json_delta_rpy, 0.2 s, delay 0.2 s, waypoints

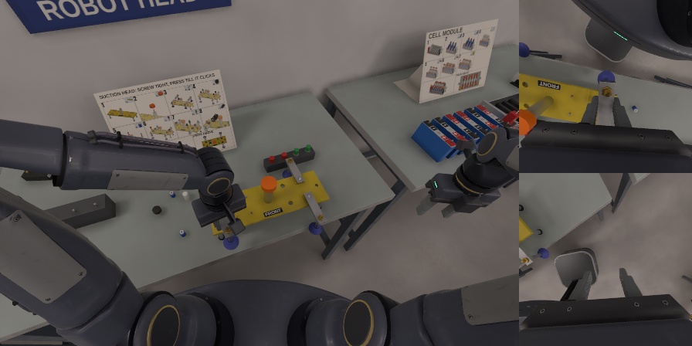R 325 -421 1068, 0 0 -100, -10 -100 0, 50. L 301 98 1024, 0 1 -100, -48 88 1, 25. Base. Head 1 54. Camera 45 1 1594, 59 2 -81, 3 -100 0

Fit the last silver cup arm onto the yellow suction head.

{"right": {"position": {"x": 0.2, "y": -0.3, "z": -0.2}, "rotation": {"roll": 0.2, "pitch": 0.0, "yaw": 0.4}}, "left": {"position": {"x": -3.1, "y": -29.7, "z": -53.9}, "rotation": {"roll": -0.7, "pitch": 0.1, "yaw": -8.3}, "grip": 0.00}}
